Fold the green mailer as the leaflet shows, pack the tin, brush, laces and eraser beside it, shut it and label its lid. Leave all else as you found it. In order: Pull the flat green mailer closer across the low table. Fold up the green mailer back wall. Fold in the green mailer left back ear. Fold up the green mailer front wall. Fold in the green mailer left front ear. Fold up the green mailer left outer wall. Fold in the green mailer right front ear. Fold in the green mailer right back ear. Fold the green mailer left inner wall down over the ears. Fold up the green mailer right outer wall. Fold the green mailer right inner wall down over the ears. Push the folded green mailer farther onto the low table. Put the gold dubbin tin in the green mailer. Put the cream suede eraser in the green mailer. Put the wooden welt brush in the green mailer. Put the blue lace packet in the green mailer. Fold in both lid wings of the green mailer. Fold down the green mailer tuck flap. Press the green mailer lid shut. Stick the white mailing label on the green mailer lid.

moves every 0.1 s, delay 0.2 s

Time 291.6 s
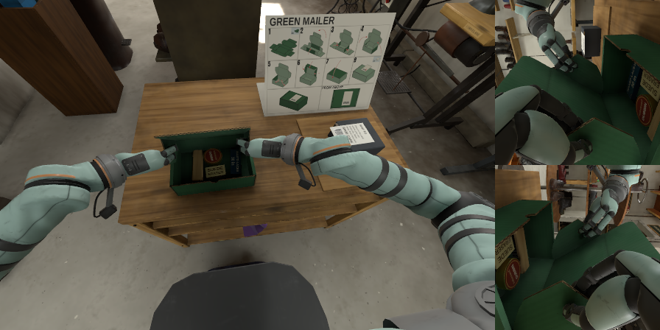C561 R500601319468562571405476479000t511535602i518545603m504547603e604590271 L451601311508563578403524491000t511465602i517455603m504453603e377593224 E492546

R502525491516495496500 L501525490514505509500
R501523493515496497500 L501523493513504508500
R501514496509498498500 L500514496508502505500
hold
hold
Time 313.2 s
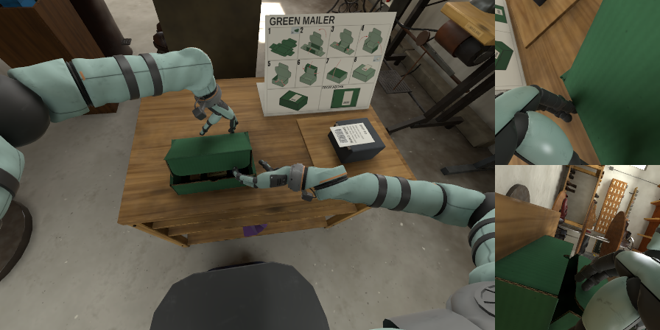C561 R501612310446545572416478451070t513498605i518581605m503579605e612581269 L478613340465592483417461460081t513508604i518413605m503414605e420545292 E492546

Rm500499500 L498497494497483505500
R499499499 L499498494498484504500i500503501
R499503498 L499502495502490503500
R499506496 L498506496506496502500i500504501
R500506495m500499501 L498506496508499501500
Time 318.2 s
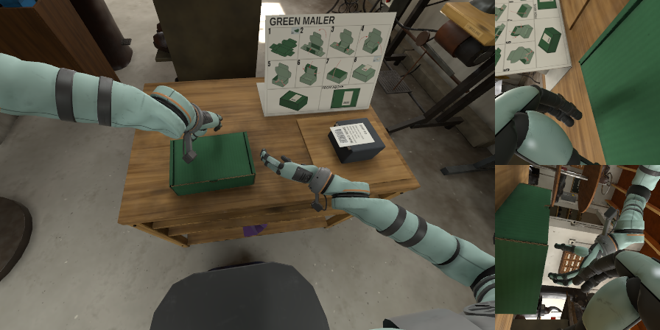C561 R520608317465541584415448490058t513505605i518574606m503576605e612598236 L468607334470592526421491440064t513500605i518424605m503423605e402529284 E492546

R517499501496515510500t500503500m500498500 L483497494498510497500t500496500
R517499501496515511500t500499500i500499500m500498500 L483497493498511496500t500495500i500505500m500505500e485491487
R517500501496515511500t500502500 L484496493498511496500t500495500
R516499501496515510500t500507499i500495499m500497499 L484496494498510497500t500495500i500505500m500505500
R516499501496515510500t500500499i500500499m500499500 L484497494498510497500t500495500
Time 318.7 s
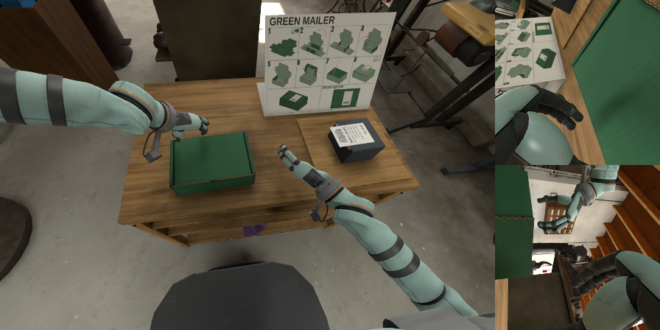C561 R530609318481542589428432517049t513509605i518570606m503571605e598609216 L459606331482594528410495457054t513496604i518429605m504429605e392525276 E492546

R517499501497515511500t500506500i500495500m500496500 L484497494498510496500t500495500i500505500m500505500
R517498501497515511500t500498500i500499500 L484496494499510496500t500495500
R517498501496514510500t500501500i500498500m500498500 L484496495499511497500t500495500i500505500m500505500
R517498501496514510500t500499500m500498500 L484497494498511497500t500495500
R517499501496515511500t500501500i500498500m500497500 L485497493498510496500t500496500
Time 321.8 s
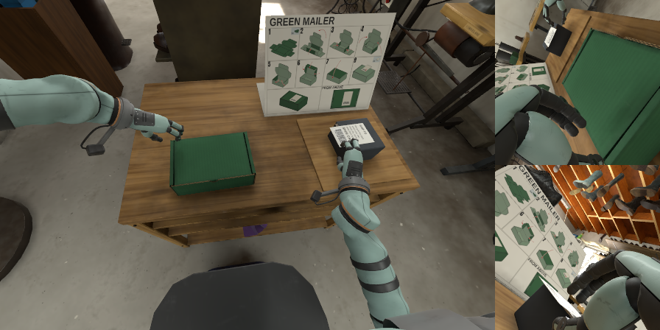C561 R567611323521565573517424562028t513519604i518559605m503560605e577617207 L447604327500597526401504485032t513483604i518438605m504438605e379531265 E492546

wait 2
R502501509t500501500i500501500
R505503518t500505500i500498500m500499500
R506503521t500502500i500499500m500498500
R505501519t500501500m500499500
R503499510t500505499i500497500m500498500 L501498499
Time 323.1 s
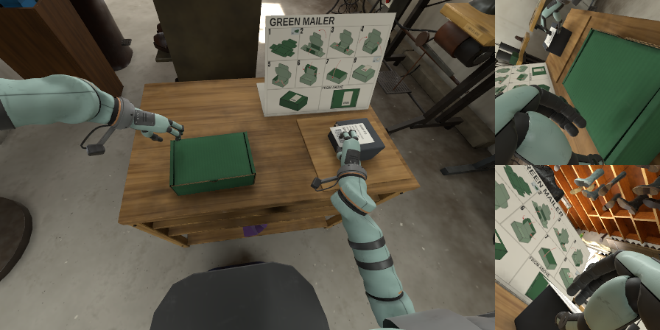C561 R570613332521565573517424562019t513525604i518556605m504556605e578619216 L447604327500597526401504485032t513483604i518438605m504438605e379531265 E492546

Rt500504500i500496500m500495500
Rt500504500i500496500m500495500
Rt500504500i500496500m500495500
Rt500504500i500496500m500497500
Rt500499500i500496500m500500499
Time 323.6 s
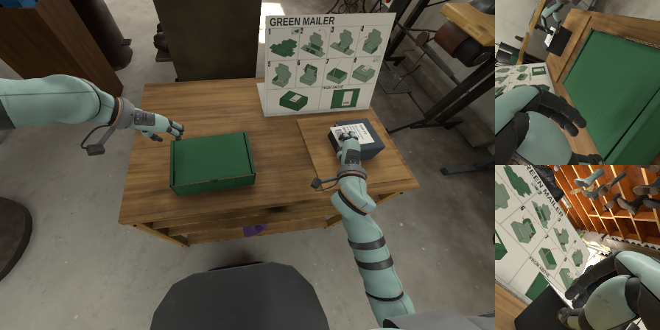C561 R569613332521565573517424562007t513530604i518551605m504549605e578619216 L447604327500597526401504485032t513483604i518438605m504438605e379531265 E492546

Ri500496500m500500499
Ri500496500
Rt500504499i500499500m500498500
Rt500509497i499497498m500497499
hold
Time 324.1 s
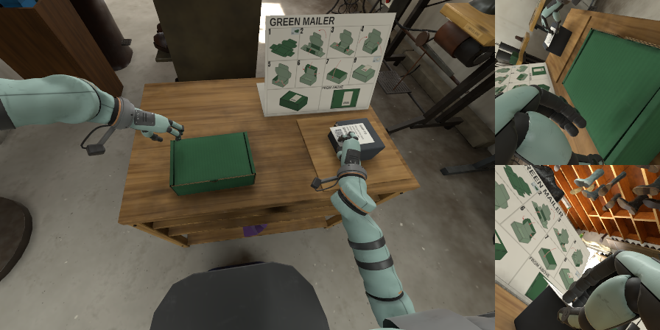C561 R569613332521565573517424562005t513530605i518546606m504549605e578619216 L447604327500597526401504485032t513483604i518438605m504438605e379531265 E492546

hold
Ri500496499m500496499
Rt501506498m500495498
Ri500495498
hold
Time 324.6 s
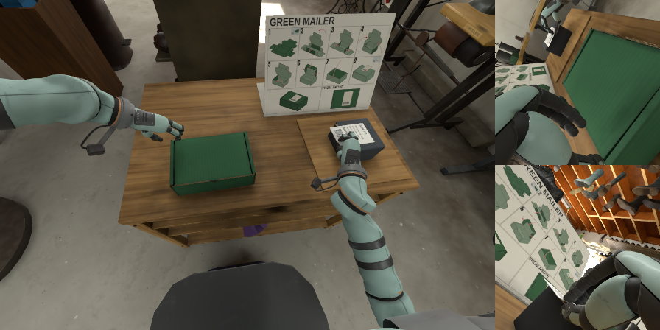C561 R569612332521564574517424562001t513535603i517546605m504549605e578619216 L447604327500597526401504485032t513483604i518438605m504438605e380531266 E492546

R501498499
R501490500
R501478501e510499512
R501464505e514499523
R499455509500499501500i500497499m500498499
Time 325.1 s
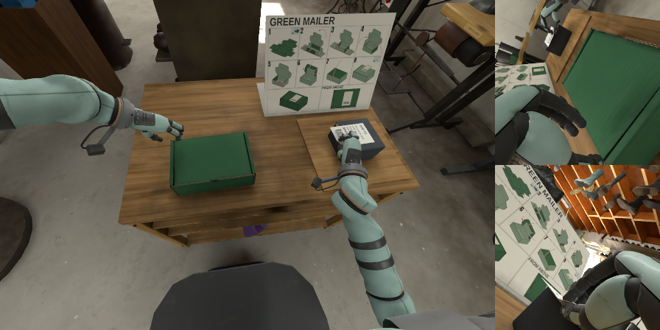C561 R570610333521565573517424562000t513536603i517545604m503547605e580619218 L447604327500597526401504485032t513483604i518438605m504438605e379531265 E492546

R494457510501495504500
R489465508501491507500 L500499499
R486478505501489509500
R483489502501487511500
R481495501501487512500
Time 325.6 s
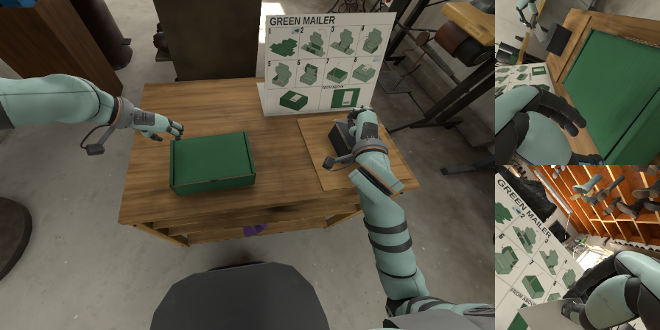C561 R565589337506565575517425564000t513536603i518545604m503547604e586617232 L447604327500597526401504485032t513483604i518438605m504438605e379531265 E492546

R479496500502487512500
R475496498502486512500e511494502
R471497495501485511500
R466498492501486511500
R463498490501486512500
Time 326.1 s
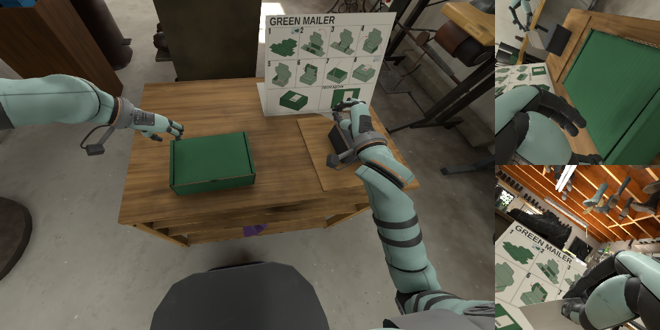C561 R551588337472561574516427566000t513536603i518545604m503547604e591614233 L447604327500597526401504485032t513483604i518438605m504438605e379531265 E492546

R461498489501486512500
R460499489501486512500
R460499489501486512500
R460498489501486512500
R460499490501486512500
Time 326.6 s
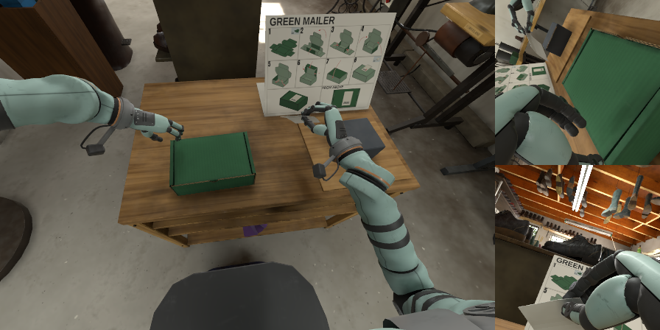C561 R531587332445552565515429569000t513536603i518545604m503547604e587617233 L447604327500597526401504485032t513483604i518438605m504438605e379531265 E492546

R459500490501485511500
R457501489501485511500
R455501489501486512500
R454502490501486512500
R455503490501487511500
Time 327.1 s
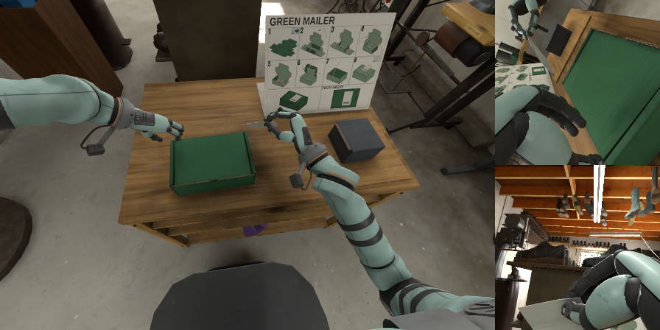C561 R506587326420535548512431571000t513536603i518545604m503547604e580619237 L447604327500597526401504485032t513483604i518438605m504438605e379531265 E492546

R463503492501489509500
R473501494501492506500
R486500496500495503500m500499500
hold
hold
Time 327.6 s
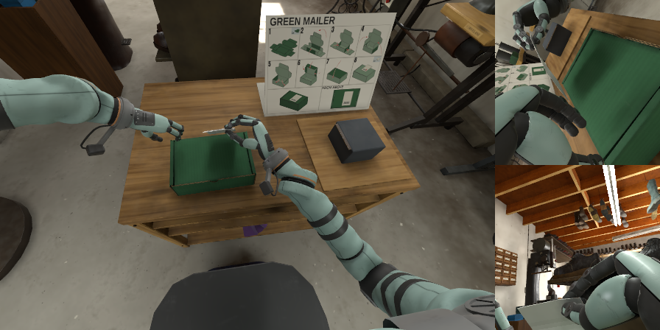C561 R486589322407520531509432572000t513536603i518545604m503547604e574620243 L447604327500597526401504485032t513483604i518438605m504438605e380531265 E492546

hold
hold
hold
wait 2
R501506499500502504500
R500514498499503507500 L503499499
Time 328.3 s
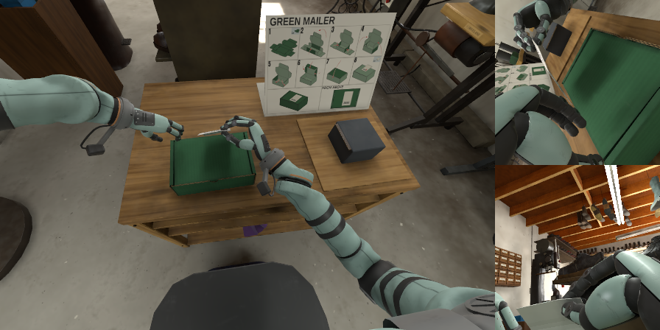C561 R486589322407520530509432573000t513536603i518545604m503547605e574620243 L447604327500597526401504485032t513483604i518438605m504438605e380531265 E492546

R500517496499502506500 L512500500
R501517493 L523502501e516494517
R503517489500500501500 L534504503e524492524
R504517487 L542504504e531492528
R503517487 L544505503500499500500e535491528
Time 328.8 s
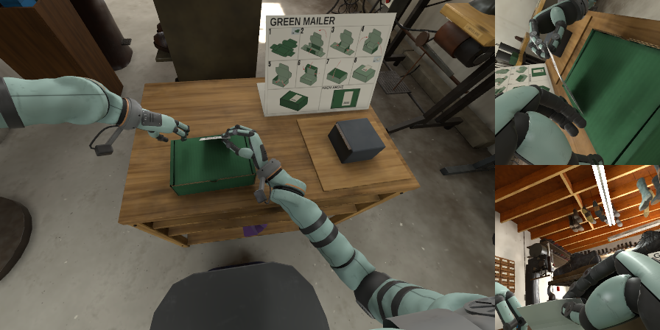C561 R486598319407513533516433573000t513536603i518545604m503547605e572621235 L456606328500597526401504485032t513483604i518438605m504438605e386529272 E492546

R502516489 L541505503
R501515492 L532509502
R501512494 L523511501
R500507496 L516513500501500500500
L511512500
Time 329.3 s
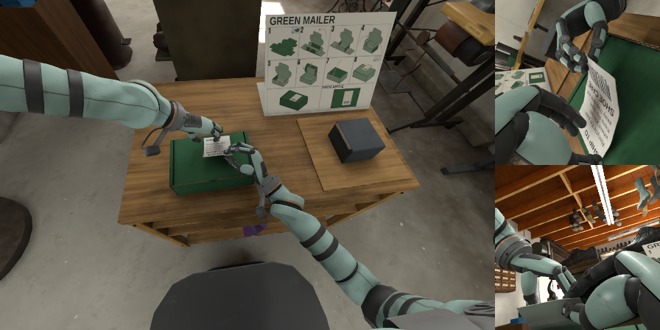C561 R487606314407513533516434573000t513536603i518545604m503547605e573621230 L474610330500597525401504484032t513483604i518438605m504438605e403524284 E492546

L505507499
Rm500498499
L500505500t502493500i500502500m500501500
Lt503486498i500506499m500503499
Lt503479496i500510498m500505499
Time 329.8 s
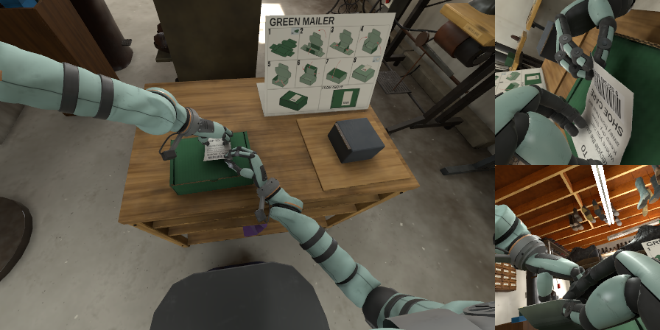C561 R487608314406513533516433573000t513536603i518545604m503547605e573621230 L478613331499596526401503484036t511487604i517438605m504438605e409523287 E492546

Li500509498m500505499
Lt503489498i500505499m500502499
R500498500 Lt501501501i500500501m500499500
Lt500514503i501493502m500495501
Lt500517504i501491503m500495502
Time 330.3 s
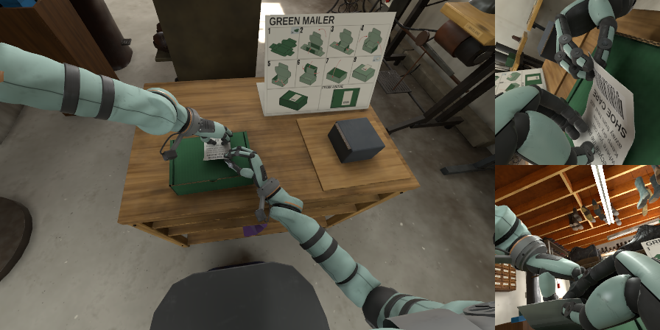C561 R487608314406513533516434573000t513536603i518545604m503547605e573621230 L478613331500596526401505484012t513469601i517445603m504443604e408524286 E492546

Lt500519503i501490502
Lt500517502i501490502
Rt500502499i500498499m500499499 Lt501516502i501490501
Rt500501500i500499500m500499500 Lt502515502
Rt500499500i500501500m500501500 Li501493501
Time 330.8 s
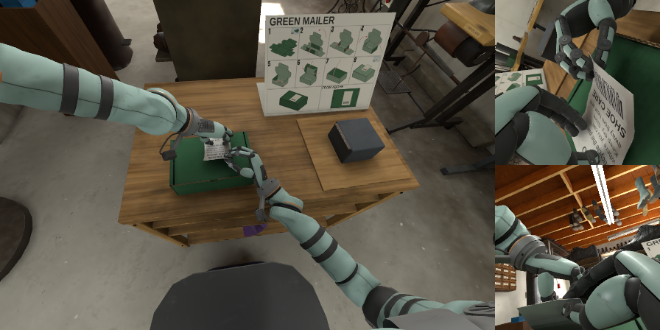C561 R487608314406513533516433573000t513536603i518545604m503547605e573621230 L478613331500596527401505484028t511480603i518440605m504438605e408524287 E492546

Rt500498500i500502500m500502500 Lt503513501
Rt500498500i500503500m500503500
R499499500t500497500i500503500m500503500 Lt504512501i500501500
hold
Rt500497500 Li500503500
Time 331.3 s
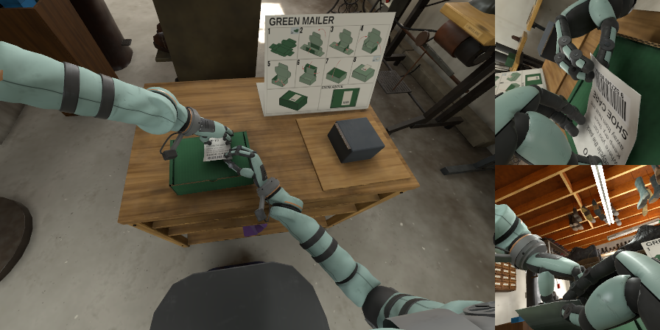C561 R487608314406513533516434573002t513534603i518548604m503549605e573621231 L478613331500596527401504484036t511484605i518433606m504438605e409523287 E492546

Rm500501500 Lt504509501
Rt501499500 Lt505507500i499504499
L497506499t505505500
Lt505503500
Lt505502500
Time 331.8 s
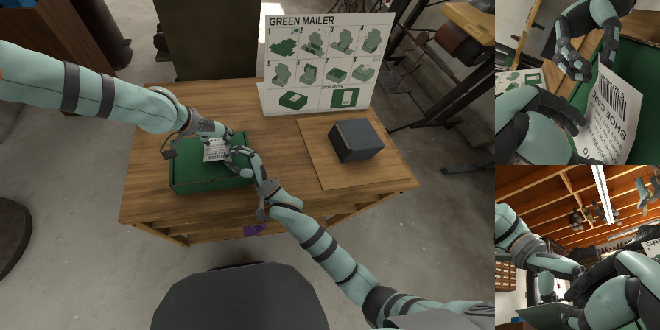C561 R487608315406513533516433573007t512530603i518549604m503551605e573621231 L478612331499596526401503484038t512489605i518437605m504438605e409523287 E492546

R501499497i500501500m500501500 Lt504501500
R503500493 Lt504500500
R504500490t502499500i500502500m500501500 Lt504499501
R506500488t502499500m500501500 Lt504499501
R506501489t500497501i500503501m500502501 Lt504498501
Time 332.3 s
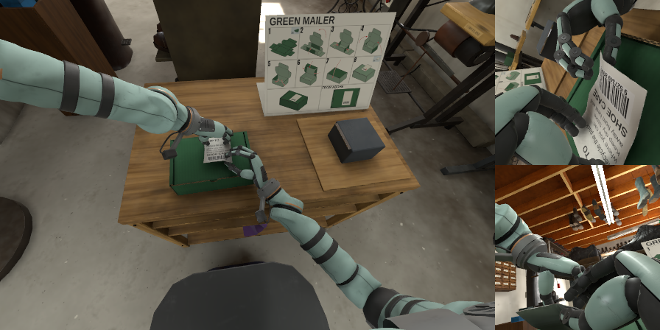C561 R488608313406513533516433573008t512530603i518550604m503552605e574621228 L478613331499596526401503484037t513488604i517438605m504438605e409523287 E492546

R505502490t499496501i500503501 Lt504497500
R503502493m500501500 Lt505496500
R501500497t500497500 Lt505496500
Rt500498500i500501500 Lt505495500
Lt505494500
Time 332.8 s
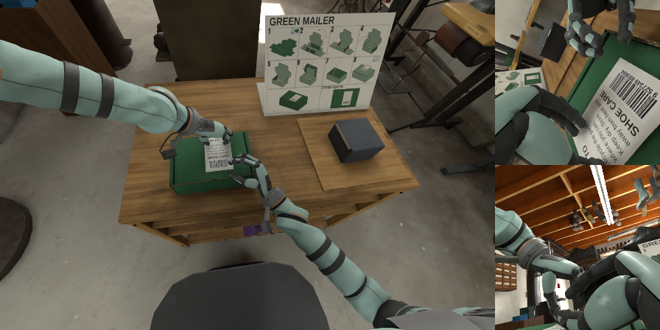C561 R490609308407513533516434573015t513526604i518553605m503554605e576620224 L478613331499596526401503484036t512487605i517438605m504438605e409523287 E492546

hold
R505497500 Lt505493500
R515494499
R526491500500500499500t500499500i500501500m500501500 L500502499t505492500
R536487503502499498500 L500496499
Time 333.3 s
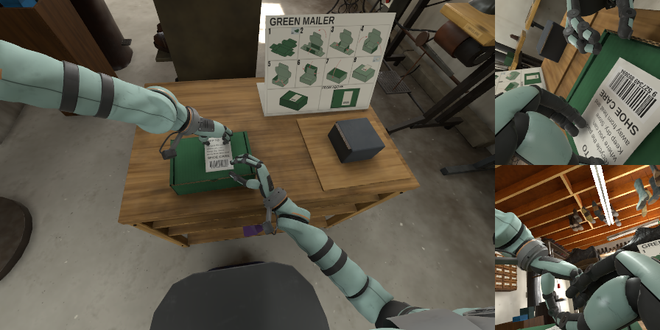C561 R495608308407514533516433573017t513525604i518554605m503554605e579619224 L477612331498596526401503484035t513486605i517438605m504438605e409523287 E492546

R539485507504497494500t500496500i500503500m500504500 L501493492t504492499
R537484510506495490500 L500494479t500497499
R533484512508494488500t500495500i500505500m500505500 L498499477t497503500e533465499
R532484514509494487500 L498506487t496504500
R530485515509495487500t500495500i500505500m500505500 L499510495t497504500
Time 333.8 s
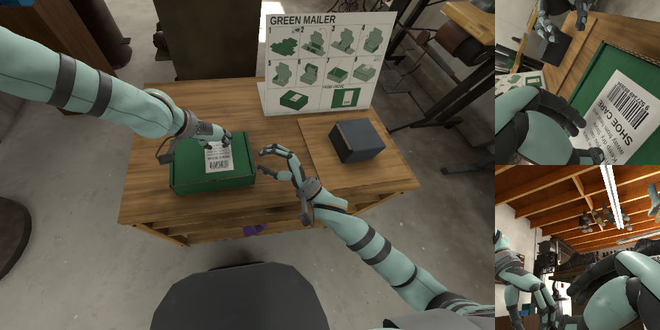C561 R512601311407524528501426568025t513521604i518558605m503558605e603607232 L477611325500596527401504484029t515479604i517438605m504438605e417511285 E492546

R529485516509495486500
R526486514508495487500t500496500i500504500m500504500 L499500499
R523488512506495489500e520464517 L499494500t500503501
R516491508504497493500e512475510 L505491493t500504501
R507494502502499497500e504489505 L514493481t500501500
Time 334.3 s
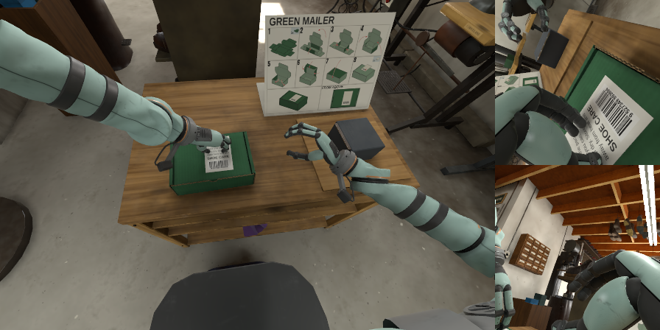C561 R528595319413542524476420555036t512515604i518564605m503564605e620584244 L477612324499597526401504484032t512482604i517438605m504438605e418511285 E492546

L514500480
L507509490e512506505
L501511497e497512506
hold
L498500500
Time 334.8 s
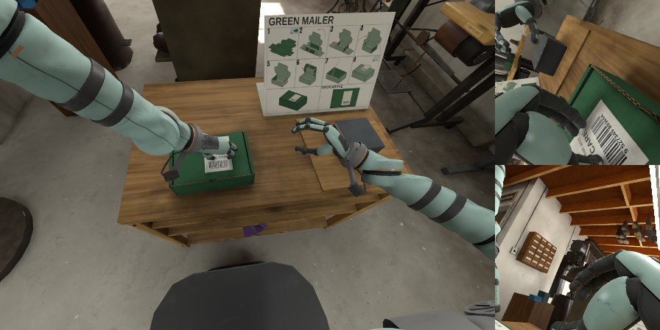C561 R530594320413544524473420553037t512515604i518564605m503565605e621581245 L481613319499596526401504484032t512483604i517438605m504438605e429507286 E492546

L499493500t501501501
L499490493t501502501
L498493480
L497501478e505497499
L498509487e496511505
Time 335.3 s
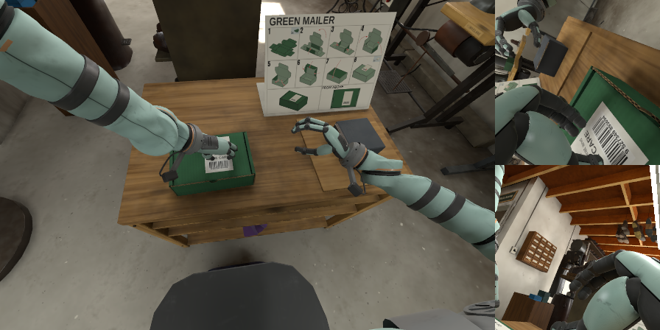C561 R530594320413544524473420553037t512515604i518564605m503565605e622581245 L481611314500596526401504484033t513484605i517438605m504438605e431503284 E492546

L499511496e495515507
Le497508504
L499498501t501499500
L499487501e488497496
L492477498t501501500i500499500m500499500e476488489
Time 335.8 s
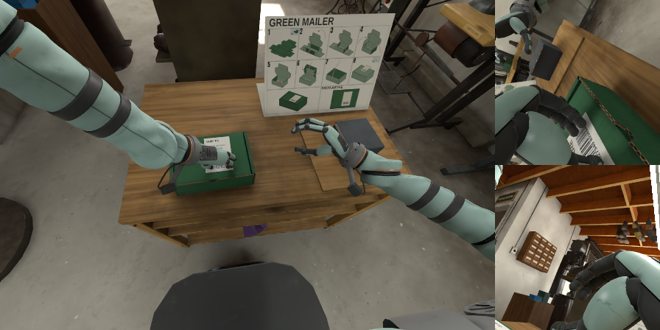C561 R530594320413544523473420553037t512515604i518564605m503565605e621581245 L480613312499597526401504484033t512483604i517438605m504438605e430505285 E492546

L478473493
L464476490t500502500i500498500m500498500
L454482489t500502500
L450486488t500503500i500498500m500497500
R499499500 L449488488
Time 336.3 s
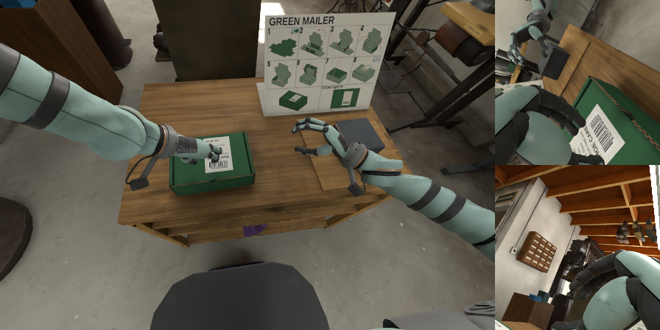C561 R530594320413544524473420553037t512515604i518564605m503565605e622581245 L464601308500596527401505484036t513485604i517436605m504436606e408499274 E492546

L448488488t500503500i500497500m500497500e424535447
L447487487e433542439
L448486487t500503500i500497500m500498500e450538439
L448487487e468525444
L454488488t500502500i500498500m500498500
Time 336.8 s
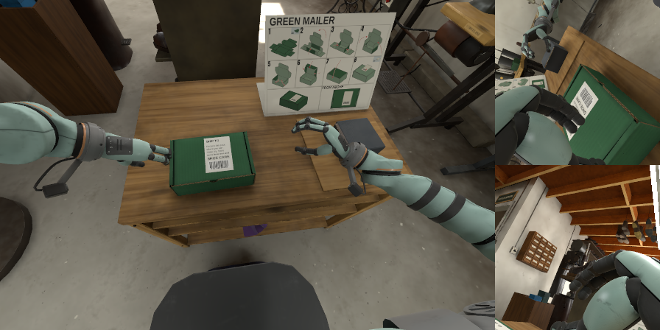C561 R530594320413544523473420553037t512515604i518564605m503565605e622581245 L439595303500596527401505484043t513488604i517433605m504433606e372516245 E492546

L462490491
L474493494t500501500
L488496497
hold
hold
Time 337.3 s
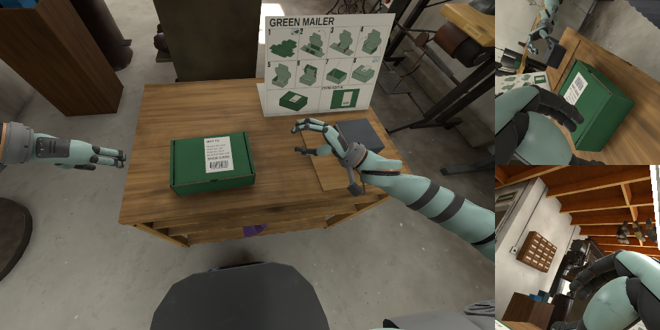C561 R530594321413544523473420553037t512515604i518564605m503565605e622581245 L422591299500596526401505484047t512490604i517431605m504431606e366521228 E492546

hold
hold
hold
R500499498
hold
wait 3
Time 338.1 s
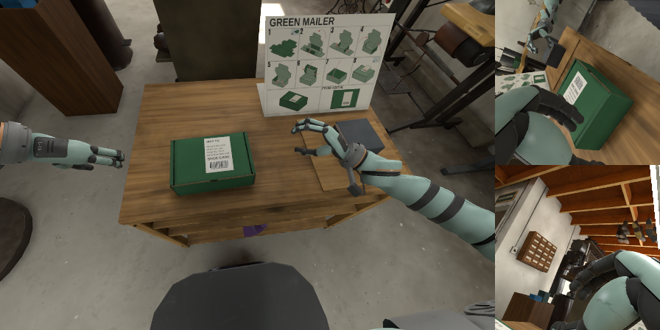C561 R530594320413544524473420553037t512515604i518564605m503565605e622581245 L422591299500597526401504484047t512490604i517431605m504431606e366521228 E492546

hold
hold
hold
hold
hold
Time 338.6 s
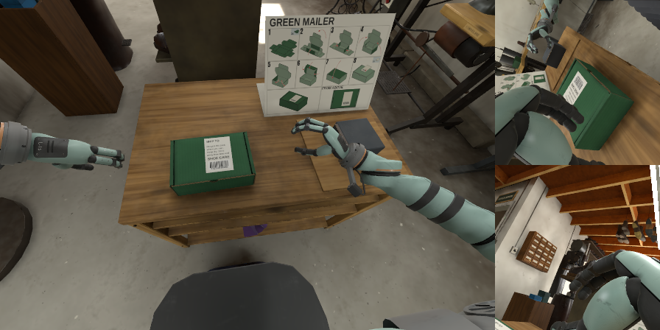C561 R530594320413544523473420553037t512515604i518564605m503565605e622581245 L422591299500597526401504484047t512490604i517431605m504431606e366521228 E492546

hold
hold
hold
hold
hold
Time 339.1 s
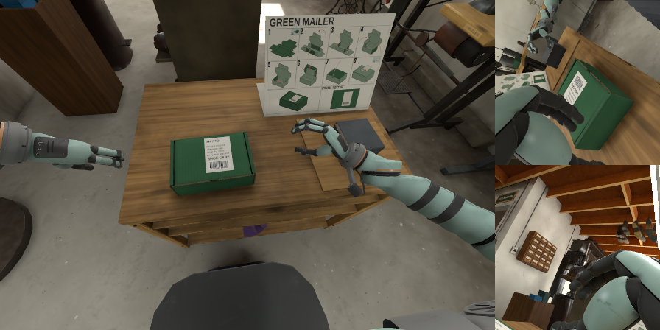C561 R530594320413544523473420553037t512515604i518564605m503565605e622581245 L422591299500597526401504484047t512490604i517431605m504431606e366521228 E492546

done
